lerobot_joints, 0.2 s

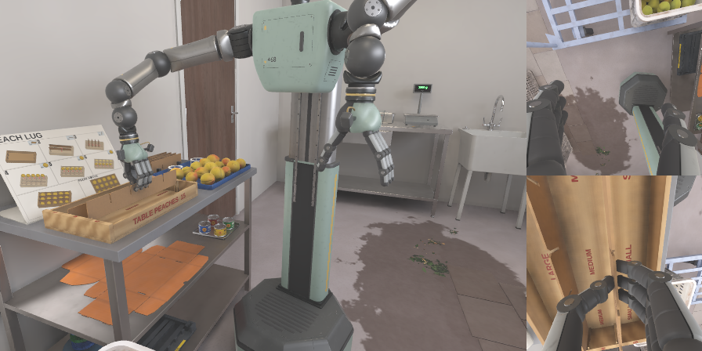R joints 67 55 -91 84 -67 -4 12, 505 -350 97, -3 12 -99, -25 96 13, 0, tips 0 -7 144, 23 8 146, 0 8 146, -23 8 146. L joints -43 131 16 120 -47 9 -125, 431 365 256, 0 0 -100, 0 -100 0, 126, tips 0 76 145, 23 -74 147, 0 -74 147, -23 -74 147. Torso joints 887. Base. Camera 1071 576 421, -79 -56 -27, -58 81 2
{"right_j1.pos": 66.7, "right_j2.pos": 54.9, "right_j3.pos": -90.8, "right_j4.pos": 83.9, "right_j5.pos": -67.0, "right_j6.pos": -4.0, "right_j7.pos": 12.0, "right_grip.pos": 0, "right_thumb_x.pos": 0.0, "right_thumb_y.pos": -6.7, "right_thumb_z.pos": 143.6, "right_index_x.pos": 23.0, "right_index_y.pos": 8.0, "right_index_z.pos": 146.2, "right_middle_x.pos": 0.0, "right_middle_y.pos": 8.0, "right_middle_z.pos": 146.0, "right_ring_x.pos": -23.0, "right_ring_y.pos": 7.8, "right_ring_z.pos": 145.9, "left_j1.pos": -43.4, "left_j2.pos": 130.6, "left_j3.pos": 16.4, "left_j4.pos": 120.5, "left_j5.pos": -46.9, "left_j6.pos": 8.7, "left_j7.pos": -124.6, "left_grip.pos": 100, "left_thumb_x.pos": 0.0, "left_thumb_y.pos": 75.8, "left_thumb_z.pos": 144.9, "left_index_x.pos": 23.0, "left_index_y.pos": -74.1, "left_index_z.pos": 146.5, "left_middle_x.pos": 0.0, "left_middle_y.pos": -74.1, "left_middle_z.pos": 146.5, "left_ring_x.pos": -23.0, "left_ring_y.pos": -74.1, "left_ring_z.pos": 146.5, "t1.pos": 887.4, "forward.pos": 0.0, "left.pos": 0.0, "turn_left.pos": 0.0}

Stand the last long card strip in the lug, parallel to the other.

{"right_j1.pos": 65.1, "right_j2.pos": 54.2, "right_j3.pos": -91.1, "right_j4.pos": 82.2, "right_j5.pos": -65.0, "right_j6.pos": -4.2, "right_j7.pos": 10.8, "right_grip.pos": 0, "right_thumb_x.pos": 0.0, "right_thumb_y.pos": 12.3, "right_thumb_z.pos": 132.5, "right_index_x.pos": 23.0, "right_index_y.pos": -4.4, "right_index_z.pos": 140.6, "right_middle_x.pos": 0.0, "right_middle_y.pos": -5.1, "right_middle_z.pos": 140.0, "right_ring_x.pos": -23.0, "right_ring_y.pos": -5.9, "right_ring_z.pos": 139.1, "left_j1.pos": -43.4, "left_j2.pos": 130.7, "left_j3.pos": 16.4, "left_j4.pos": 120.4, "left_j5.pos": -46.9, "left_j6.pos": 8.8, "left_j7.pos": -124.6, "left_grip.pos": 100, "left_thumb_x.pos": 0.0, "left_thumb_y.pos": 75.8, "left_thumb_z.pos": 144.9, "left_index_x.pos": 23.0, "left_index_y.pos": -74.1, "left_index_z.pos": 146.5, "left_middle_x.pos": 0.0, "left_middle_y.pos": -74.1, "left_middle_z.pos": 146.5, "left_ring_x.pos": -23.0, "left_ring_y.pos": -74.1, "left_ring_z.pos": 146.5, "t1.pos": 887.4, "forward.pos": 0.0, "left.pos": 0.0, "turn_left.pos": 0.0}
